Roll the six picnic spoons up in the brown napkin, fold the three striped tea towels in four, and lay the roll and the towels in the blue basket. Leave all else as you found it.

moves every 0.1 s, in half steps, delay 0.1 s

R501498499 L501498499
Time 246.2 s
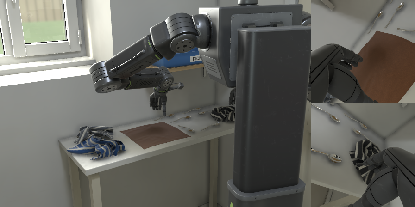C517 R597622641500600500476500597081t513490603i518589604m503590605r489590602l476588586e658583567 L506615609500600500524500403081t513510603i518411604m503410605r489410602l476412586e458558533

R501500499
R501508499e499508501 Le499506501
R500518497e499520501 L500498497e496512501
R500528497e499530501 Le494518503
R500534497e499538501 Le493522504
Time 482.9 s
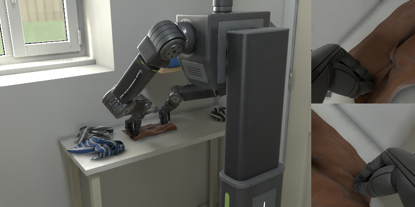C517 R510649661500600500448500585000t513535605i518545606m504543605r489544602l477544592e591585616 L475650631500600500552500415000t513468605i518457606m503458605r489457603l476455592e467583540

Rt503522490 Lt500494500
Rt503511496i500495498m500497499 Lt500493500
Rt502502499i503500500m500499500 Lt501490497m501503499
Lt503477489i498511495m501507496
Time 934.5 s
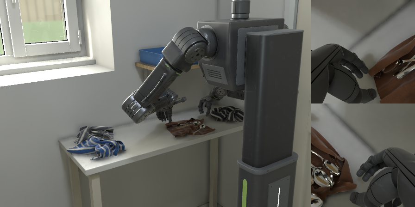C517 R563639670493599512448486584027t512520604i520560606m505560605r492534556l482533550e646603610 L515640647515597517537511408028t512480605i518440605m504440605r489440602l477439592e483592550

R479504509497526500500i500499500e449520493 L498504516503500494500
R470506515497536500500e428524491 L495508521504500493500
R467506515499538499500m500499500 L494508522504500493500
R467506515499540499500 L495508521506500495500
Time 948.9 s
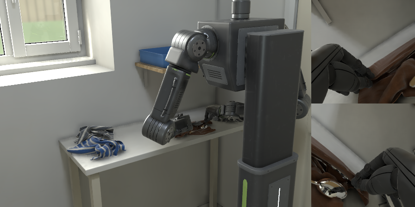C517 R566647661475586545458449575000t515540604i522539604m506541606r492536547l482535543e648605584 L525648636502583555535551422000t513464605i522457606m505457606r489462602l476460592e502605527

L500500497
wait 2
Lt502477490i494513495
Rt500511494i496495497m499494495r500500501l500500501 Lt501484493i495508496m499504497r500496501l500497500
Rt498497499i499505500m500505498r500499503l501498504 Lt500499498i496499499m499496499r499490501l499491501
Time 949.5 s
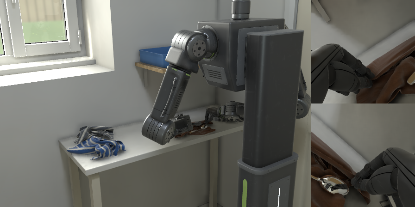C517 R566648660476587544458450575000t515540604i522539604m506541606r492536547l482535543e649605584 L525649636502584555535550421000t513464605i522457606m505457606r489462602l476460592e502605527

Rt498486500i499512501m500512499r500497506 Lt500510499i497491499m499490499r499485501l499484501
Rt498483501i500511500m500513500r500498506l500499503 Lt500513500i498489500m500490500r500489500l500488500
Rt499483501i500512500m500511500 Lt500513500i498491499m500492500r501493499
Rt500493501i499506500m500504500r500500503l500500501 Lt500506500i499496500m500497500l501498499
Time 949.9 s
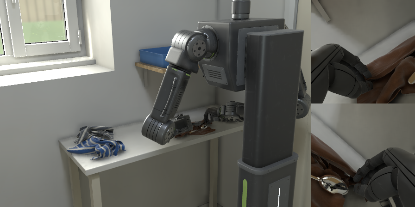C517 R566648660476587544458450575007t513530604i521549605m505551605r492534552l482534547e649605584 L525649636502584555535550421009t513470604i519450605m504449605r488449603l476447593e502605527

Rt500499500i499502500l500500501 Lt500501500
Rm500498500l500500501 Li500501500m500501500
Rt500502500l500500501 Li500501500
Rl501499502 Lt500499500
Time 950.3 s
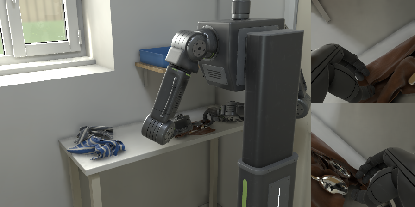C517 R566648661476587544458450575017t512524604i520554605m505554605r492534555l482534548e649605584 L525649636502584555535550421017t512476604i518446605m504446605r489446602l477445592e502605527

hold
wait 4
R506480489t500498500i500501500m500502500 L505480487t500502500i500498500m500498500r500498500l500498500
R513462476t500497500i500503500m500503500 L506464475499500499500t500503500i500497500m500497500r500497500l500497500
R517456462493500498500 L508456462490500495500
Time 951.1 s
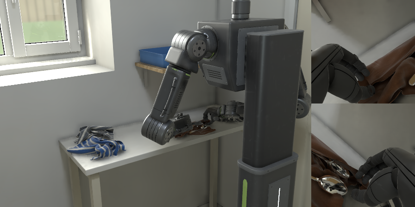C517 R567647660476587544457450575018t512524604i520554605m505554605r492534555l482533550e649605584 L525647635502584554535550421018t512476604i518445605m504445605r489445602l477444592e502605527

R517462451486500494500t500497500i500503500m500503500 L508462454482500495500t500503500i500498500m500498500r500498500l500497500
R514474445479500490500 L506470448473500492500e457476486
R513480438476498487500t500498500i500502500m500502500 L506476445471500492500t500502500i500498500m500498500r500498500l500498500e456476489
R512484434475498485500 L504480444468500489500
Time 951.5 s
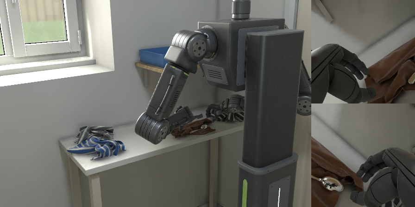C517 R570640651479591536456458579024t512521604i520558605m505558605r492534555l482533550e656602584 L526641627505589545537540416023t512479604i518443605m504443605r489443602l476441592e496602523

R512486437476498487500 L506484445469500491500
R508492454482498490500 L504488460478500494500
hold
hold
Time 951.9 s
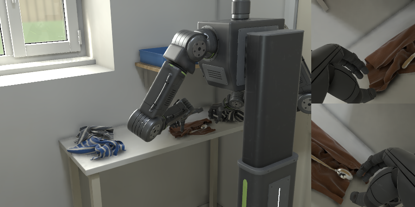C517 R572639641486596524452472583026t512520604i520559605m505559605r492534555l482533550e659600583 L527639618510595531539525411026t512480604i518441605m504441605r489441602l476440592e491598521

hold
hold
R501498499
R501500499i500499500m500499500 L501502499t500499500r500501500
R497514497494500497500t501505499e494504511 L504516507493494498500i500501500m500501500
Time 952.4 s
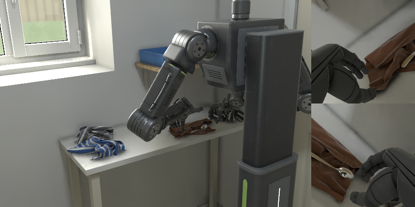C517 R572639641486596523452473583026t512520604i520559605m505559605r492534555l482533550e660600584 L527639618510595530539524411026t512480604i518441605m504441605r489441602l476440592e490598521

R493530496487500493500t500501500e487508518 L505530517486490500500l500501500
R489540494483500491500t500503500m500499500e481512521 L506540521482486501500t501495499i500502500
R492542494485500492500t501509498i499496499m500496499r500500498l500500499 L506540521484488501500t500499500i500501500
R495534494490500495500t500499500i500499500m500500501r499500500l500500501 L505534514489492500500
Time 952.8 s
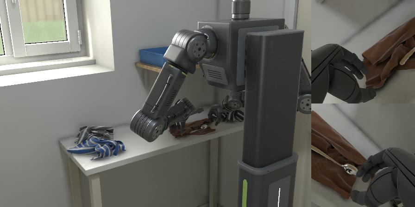C517 R571643640489598518451479585023t513523604i520558605m505558605r492534555l482533550e658601586 L528643620509597524543518412023t512478604i518442605m504442605r489442602l476440592e493601525

R497528494m500501501r500500501l500500501 L503528509494496500500
R499524496499500499500r500500501l500500501 L501524501t500501500
R500520497 L501520499
R501514499 L501512499
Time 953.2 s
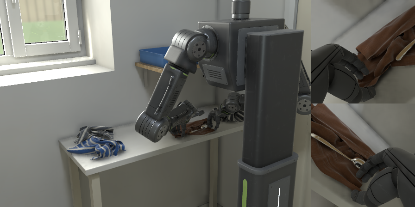C517 R570649640492599514451484585022t513523604i520557605m505557606r492534556l482533550e656602586 L528649622508598519547514413022t513478604i518443605m504442605r489442602l476441592e496603528

hold
hold
hold
Rt500502501i500499501m500496500 Lt500498500i500502500m500502500r500503500l501503500
Rt500504501i500497501m500494500 Lt500496500i500505500m500504500r500505500l501505500
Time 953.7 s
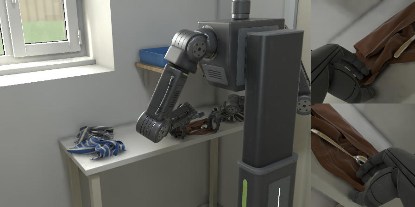C517 R570650640492599514451484586023t512522604i520557605m505557606r492534556l482533550e655602586 L528650622508598519547514413023t512478604i518443605m504442605r489442602l476441592e497603528

Rt500505500i500496500 Lm500504500l500505500
R499500499t500506500i500494500m500494500 Lt500496500i500505500m500504500r500505500l500505500
Rt500506500i500494500m500494500 Lt500497500i500505500m500504500r500505500l500505500
Rt500505500i500494500m500494500 Lt500497500i500505500m500504500r500505500l500505500
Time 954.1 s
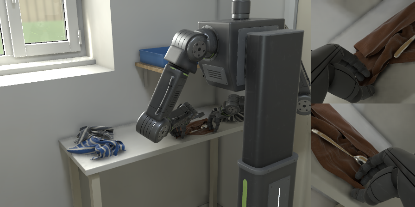C517 R570650640492599514451484586013t513526605i520553606m505551606r492534556l482533550e655602586 L528650622508598519547514413014t513474604i518448605m504447605r489447602l477446592e497603528

Rt500505500i500493500m500494500 Lt500496500i500505500m500504500r500505500l500505500
R501498499t500506500i500494500m500494500 Li500505500m500504500r500505500l500505500
Rt500506499i500493499m500494499 Lt500496500i500505500m500504500r500505500l500505500
Rt500506499i500493498m500494499 Lt500496500i500506499m500505500r500505500l500506500
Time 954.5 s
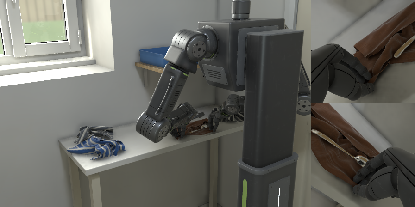C517 R570650640492599514451484586000t513532605i520545606m506544606r492534556l482533550e655602586 L528650622508598519547514413005t513470604i518454606m504452605r489454602l477453592e497603528

Rt500508499 Lt500496500i500506499m500505500r500505500l500506500
Rt500508497i499497499m499495497l500500499 Lt500496500m500505500r500505500
Rt501517494i497494498m498491495r500500498l500500498 Lt500494500i500505499m500505500
Rt502524489i496491496m498486492l501500498 Lt500493500m500505500
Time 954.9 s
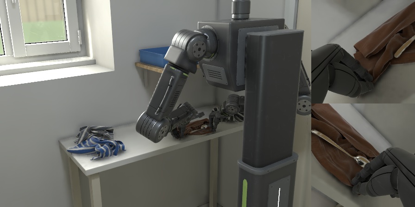C517 R570650640492599514451484586000t513533606i521540605m506543607r492534556l482533550e655602586 L528650622508598519547514413000t513468605i518458606m504457605r489460602l476459592e497603528

Rt502525489i496491496m498486492r500500497l501500498 Lt500492499
Rl501500498 Lt501490497i499505499m500503499
Rr500500498 Lt502480493i499507497m500506497
Ri499488495r500500498l500500498 Lt503473490i498512495m501508496
